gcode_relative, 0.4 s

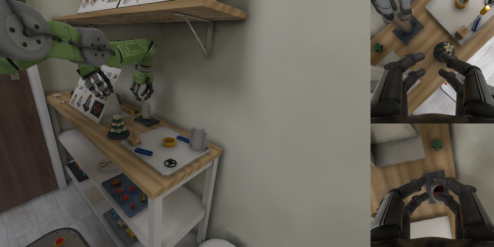R 610 35 143, 13 35 -93, 97 -25 4, 13, tips 18 -15 146, 18 14 146, -18 15 146, -18 -15 146. L 439 67 182, 32 -38 -87, -76 -65 0, 27, tips 18 22 147, 18 -21 147, -18 -21 147, -18 21 147. Base. Camera 19 -691 403, 74 54 -40, 61 -79 7

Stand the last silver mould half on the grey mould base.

T1 G91 G1 X-3.2 Y-29.3 Z8.3 A-5.5 B-6.6 C12.9 S20.1
T1 M100 (thumb) 0.0 -1.0 0.0
T1 M100 (index) 0.0 1.0 0.0
T2 G91 G1 X0.0 Y0.0 Z0.0 A0.0 B0.0 C0.0 S27.2
